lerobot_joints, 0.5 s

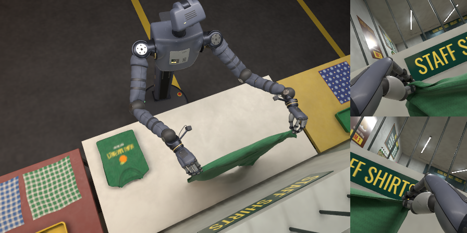R joints 65 19 -33 72 35 -30 21, 804 -105 524, 71 42 -56, 59 7 81, 0, tips 15 41 125, 22 51 126, 4 50 124, -12 46 122, -28 49 109. L joints 51 37 7 68 69 -44 -27, 742 478 505, 79 -25 -56, -59 -7 -81, 0, tips 16 -36 125, 22 -51 126, 2 -49 126, -13 -47 122, -27 -49 109. Torso joints 812. Base. Camera 865 -364 1584, -31 19 -93, 27 96 11
{"right_j1.pos": 64.7, "right_j2.pos": 18.6, "right_j3.pos": -32.7, "right_j4.pos": 72.3, "right_j5.pos": 34.7, "right_j6.pos": -30.3, "right_j7.pos": 20.7, "right_grip.pos": 0, "right_thumb_x.pos": 15.1, "right_thumb_y.pos": 41.0, "right_thumb_z.pos": 124.8, "right_index_x.pos": 22.2, "right_index_y.pos": 51.1, "right_index_z.pos": 125.9, "right_middle_x.pos": 3.6, "right_middle_y.pos": 49.8, "right_middle_z.pos": 124.2, "right_ring_x.pos": -12.3, "right_ring_y.pos": 46.4, "right_ring_z.pos": 121.9, "right_little_x.pos": -27.6, "right_little_y.pos": 49.0, "right_little_z.pos": 109.4, "left_j1.pos": 51.1, "left_j2.pos": 37.4, "left_j3.pos": 6.5, "left_j4.pos": 68.2, "left_j5.pos": 69.3, "left_j6.pos": -43.6, "left_j7.pos": -26.5, "left_grip.pos": 0, "left_thumb_x.pos": 15.6, "left_thumb_y.pos": -35.9, "left_thumb_z.pos": 124.8, "left_index_x.pos": 21.9, "left_index_y.pos": -50.8, "left_index_z.pos": 125.8, "left_middle_x.pos": 1.6, "left_middle_y.pos": -49.2, "left_middle_z.pos": 125.9, "left_ring_x.pos": -12.8, "left_ring_y.pos": -47.1, "left_ring_z.pos": 121.8, "left_little_x.pos": -27.5, "left_little_y.pos": -48.7, "left_little_z.pos": 109.4, "t1.pos": 811.9, "forward.pos": 0.0, "left.pos": 0.0, "turn_left.pos": 0.0}

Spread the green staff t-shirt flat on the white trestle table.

{"right_j1.pos": 54.5, "right_j2.pos": 24.0, "right_j3.pos": -28.6, "right_j4.pos": 92.9, "right_j5.pos": 29.5, "right_j6.pos": -42.7, "right_j7.pos": 28.6, "right_grip.pos": 0, "right_thumb_x.pos": 19.5, "right_thumb_y.pos": 77.8, "right_thumb_z.pos": 104.7, "right_index_x.pos": 18.3, "right_index_y.pos": 28.5, "right_index_z.pos": 115.0, "right_middle_x.pos": 4.8, "right_middle_y.pos": 42.2, "right_middle_z.pos": 120.3, "right_ring_x.pos": -12.3, "right_ring_y.pos": 46.4, "right_ring_z.pos": 121.9, "right_little_x.pos": -27.5, "right_little_y.pos": 49.7, "right_little_z.pos": 109.3, "left_j1.pos": 37.1, "left_j2.pos": 42.7, "left_j3.pos": 12.3, "left_j4.pos": 86.5, "left_j5.pos": 65.7, "left_j6.pos": -49.4, "left_j7.pos": -11.5, "left_grip.pos": 0, "left_thumb_x.pos": 19.3, "left_thumb_y.pos": -72.5, "left_thumb_z.pos": 106.1, "left_index_x.pos": 18.2, "left_index_y.pos": -28.4, "left_index_z.pos": 114.7, "left_middle_x.pos": 4.8, "left_middle_y.pos": -37.2, "left_middle_z.pos": 119.5, "left_ring_x.pos": -12.7, "left_ring_y.pos": -46.9, "left_ring_z.pos": 121.7, "left_little_x.pos": -27.5, "left_little_y.pos": -48.7, "left_little_z.pos": 109.4, "t1.pos": 811.9, "forward.pos": 0.1, "left.pos": 0.0, "turn_left.pos": 0.0}
